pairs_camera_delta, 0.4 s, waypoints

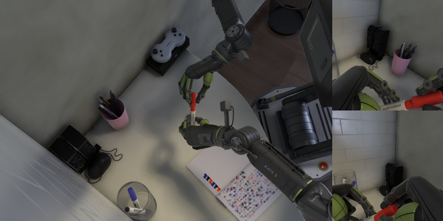R 89 -35 1141, -12 90 42, -98 -4 -19, 9, tips 14 40 125, 22 63 127, 4 64 127, -12 73 122, -27 75 110. L 77 32 1164, -14 -35 93, 94 -33 2, 9, tips 11 -29 125, 28 -50 125, 9 -56 125, -10 -38 58, -21 -41 53. Camera 1259, -10 -39 -91

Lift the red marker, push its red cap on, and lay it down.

R: position x=+1 y=+1 z=+0 rotation rx=+0.1 ry=-0.1 rz=+0.0 grip=-9 thumb thumb_x=+0 thumb_y=+16 thumb_z=-6 index index_x=-1 index_y=-8 index_z=-2 middle middle_x=+0 middle_y=-9 middle_z=-4 | L: position x=+0 y=-1 z=+0 rotation rx=+0.0 ry=+0.1 rz=+0.4 grip=-9 thumb thumb_x=+8 thumb_y=-34 thumb_z=-13 index index_x=-9 index_y=+15 index_z=-7 middle middle_x=-4 middle_y=+17 middle_z=-9 ring ring_x=+0 ring_y=+0 ring_z=+0 little little_x=+0 little_y=+0 little_z=+1
